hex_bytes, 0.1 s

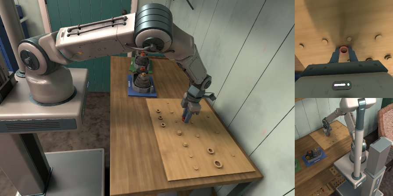R 274 537 595, 0 100 1, 11 1 -99, 29. Base. Camera 1341, 9 59 80, 99 -15 0

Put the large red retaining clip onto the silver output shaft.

800800800800800800FFF800800800
